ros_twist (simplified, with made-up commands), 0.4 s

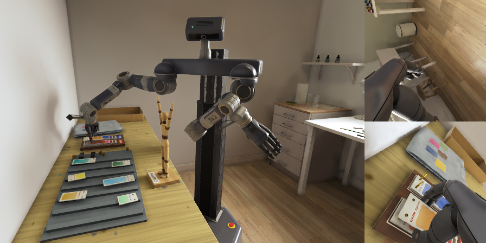R 243 -648 61, -6 -1 -100, -67 -74 5, 51, tips 14 13 124, 24 80 126, 7 79 126, -10 41 61, -21 40 55. L 200 341 186, -70 29 -65, -58 -76 29, 96, tips 15 12 123, 21 -106 124, 4 -106 125, -13 -107 122, -28 -104 102. Base. Camera 1119 432 533, -86 -44 -27, -46 89 1

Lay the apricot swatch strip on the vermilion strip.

right_twist: {linear: {x: 0.001, y: 0.002, z: -0.004}, angular: {x: 0.00, y: 0.00, z: 0.00}}
right_gripper: {position: 0.036}
right_thumb: {thumb_x: 0.002, thumb_y: 0.000, thumb_z: 0.000}
right_index: {index_x: 0.000, index_y: 0.000, index_z: 0.000}
right_middle: {middle_x: -0.002, middle_y: -0.002, middle_z: -0.002}
right_ring: {ring_x: 0.000, ring_y: 0.000, ring_z: 0.000}
right_little: {little_x: 0.000, little_y: 0.000, little_z: 0.000}
left_twist: {linear: {x: 0.000, y: 0.000, z: 0.000}, angular: {x: 0.00, y: 0.00, z: 0.00}}
left_gripper: {position: 0.096}
left_thumb: {thumb_x: 0.000, thumb_y: 0.000, thumb_z: 0.000}
left_index: {index_x: 0.000, index_y: 0.000, index_z: 0.000}
left_middle: {middle_x: 0.000, middle_y: 0.000, middle_z: 0.000}
left_ring: {ring_x: 0.000, ring_y: 0.000, ring_z: 0.000}
left_little: {little_x: 0.000, little_y: 0.000, little_z: 0.000}
cmd_vel: {linear: {x: 0.000, y: 0.000}, angular: {z: 0.000}}
